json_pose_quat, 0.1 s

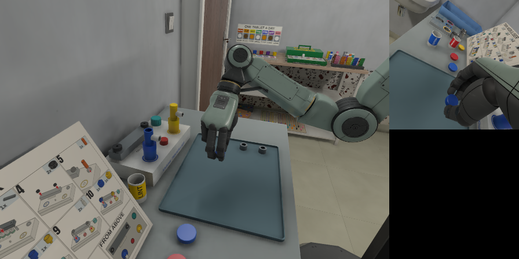R 567 15 917, -1 0 -100, 35 94 0, 21, tips 20 37 148, 31 77 149, 8 77 150, -13 52 68. Base. Camera 581 572 1291, 10 -87 -49, -99 -13 4
{"arm": {"position": [0.567, 0.015, 0.917], "rotation": [0.004, -0.176, -0.984, 0.000], "gripper": 0.021, "thumb": [0.020, 0.037, 0.148], "index": [0.031, 0.077, 0.149], "middle": [0.008, 0.077, 0.150], "ring": [-0.013, 0.052, 0.068]}, "base": [0.000, 0.000, 0.000]}

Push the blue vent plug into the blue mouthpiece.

{"arm": {"position": [0.626, 0.010, 0.940], "rotation": [-0.001, -0.179, -0.984, 0.000], "gripper": 0.006, "thumb": [0.021, 0.046, 0.146], "index": [0.030, 0.074, 0.148], "middle": [0.008, 0.073, 0.148], "ring": [-0.014, 0.051, 0.068]}}
